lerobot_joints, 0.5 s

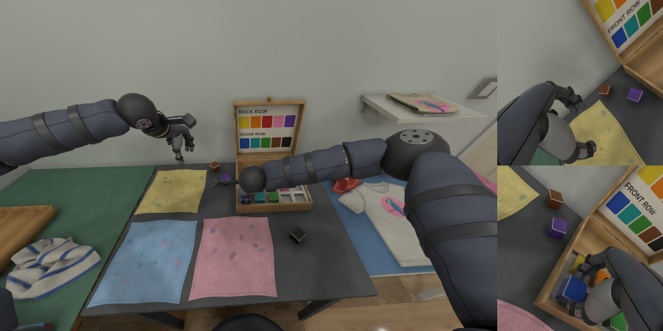R joints 96 10 -113 101 -128 67 -83, 524 52 869, 1 0 -100, 99 15 0, 32, tips 14 23 124, 24 71 125, 6 70 126, -10 43 56, -22 42 51. L joints 106 60 -98 112 70 -70 55, 559 259 1022, 0 0 -100, -100 0 0, 51, tips 15 -14 124, 24 -80 126, 7 -81 125, -10 -40 65, -21 -39 59. Torso joints 652. Base. Head 5 42. Camera 134 8 1370, 74 7 -67, 9 -100 0
{"right_j1.pos": 96.3, "right_j2.pos": 10.1, "right_j3.pos": -112.6, "right_j4.pos": 100.8, "right_j5.pos": -128.2, "right_j6.pos": 67.0, "right_j7.pos": -83.4, "right_grip.pos": 33, "right_thumb_x.pos": 14.4, "right_thumb_y.pos": 23.5, "right_thumb_z.pos": 124.3, "right_index_x.pos": 23.5, "right_index_y.pos": 70.6, "right_index_z.pos": 125.1, "right_middle_x.pos": 6.2, "right_middle_y.pos": 70.5, "right_middle_z.pos": 125.7, "right_ring_x.pos": -9.7, "right_ring_y.pos": 42.9, "right_ring_z.pos": 56.2, "right_little_x.pos": -22.0, "right_little_y.pos": 41.9, "right_little_z.pos": 50.8, "left_j1.pos": 106.2, "left_j2.pos": 60.2, "left_j3.pos": -98.1, "left_j4.pos": 111.6, "left_j5.pos": 69.7, "left_j6.pos": -70.1, "left_j7.pos": 55.5, "left_grip.pos": 53, "left_thumb_x.pos": 14.5, "left_thumb_y.pos": -14.0, "left_thumb_z.pos": 124.5, "left_index_x.pos": 23.9, "left_index_y.pos": -79.9, "left_index_z.pos": 125.6, "left_middle_x.pos": 6.7, "left_middle_y.pos": -80.8, "left_middle_z.pos": 125.0, "left_ring_x.pos": -9.6, "left_ring_y.pos": -40.1, "left_ring_z.pos": 65.5, "left_little_x.pos": -21.4, "left_little_y.pos": -38.5, "left_little_z.pos": 59.1, "t1.pos": 651.7, "forward.pos": 0.0, "left.pos": 0.0, "turn_left.pos": 0.0, "pan.pos": 5.0, "tilt.pos": 41.9}

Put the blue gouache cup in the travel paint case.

{"right_j1.pos": 96.3, "right_j2.pos": 10.1, "right_j3.pos": -112.6, "right_j4.pos": 100.9, "right_j5.pos": -128.2, "right_j6.pos": 67.0, "right_j7.pos": -83.4, "right_grip.pos": 39, "right_thumb_x.pos": 14.2, "right_thumb_y.pos": 20.4, "right_thumb_z.pos": 124.3, "right_index_x.pos": 23.5, "right_index_y.pos": 72.6, "right_index_z.pos": 125.1, "right_middle_x.pos": 6.2, "right_middle_y.pos": 72.5, "right_middle_z.pos": 125.7, "right_ring_x.pos": -9.6, "right_ring_y.pos": 41.0, "right_ring_z.pos": 58.2, "right_little_x.pos": -21.3, "right_little_y.pos": 41.1, "right_little_z.pos": 51.5, "left_j1.pos": 106.2, "left_j2.pos": 60.3, "left_j3.pos": -98.1, "left_j4.pos": 111.6, "left_j5.pos": 69.7, "left_j6.pos": -70.1, "left_j7.pos": 55.5, "left_grip.pos": 54, "left_thumb_x.pos": 14.6, "left_thumb_y.pos": -13.8, "left_thumb_z.pos": 124.5, "left_index_x.pos": 23.8, "left_index_y.pos": -79.7, "left_index_z.pos": 125.6, "left_middle_x.pos": 6.6, "left_middle_y.pos": -80.8, "left_middle_z.pos": 124.9, "left_ring_x.pos": -9.6, "left_ring_y.pos": -40.2, "left_ring_z.pos": 65.3, "left_little_x.pos": -21.2, "left_little_y.pos": -38.5, "left_little_z.pos": 59.1, "t1.pos": 651.8, "forward.pos": 0.0, "left.pos": 0.0, "turn_left.pos": 0.0, "pan.pos": 5.1, "tilt.pos": 41.9}
